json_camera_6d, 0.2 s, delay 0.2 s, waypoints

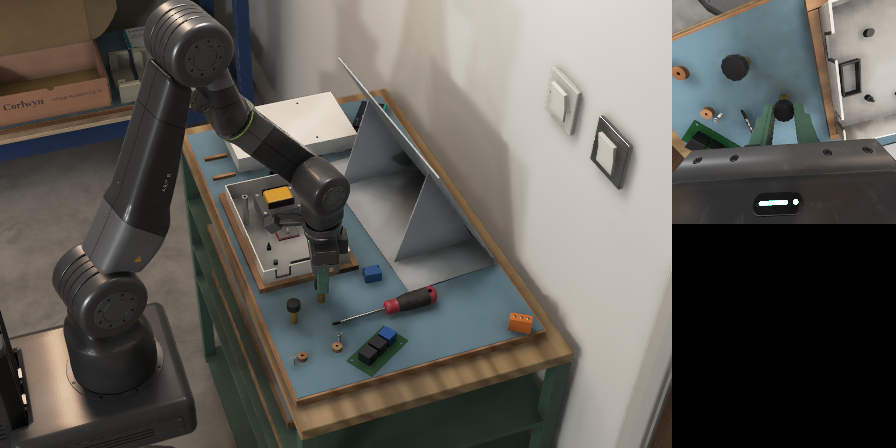R -26 104 1840, -1 74 67, -13 -66 74, 24. Base. Camera 1370, 1 -75 -66
{"arm": {"position": [-0.026, 0.104, 1.840], "rotation": [-0.991, 0.079, -0.108, -0.134, -0.663, 0.736], "gripper": 0.024}, "base": [0.000, 0.000, 0.000]}

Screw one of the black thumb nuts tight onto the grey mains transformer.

{"arm": {"position": [-0.026, 0.096, 1.833], "rotation": [-0.991, 0.080, -0.108, -0.134, -0.657, 0.742], "gripper": 0.017}, "base": [0.000, 0.000, 0.000]}
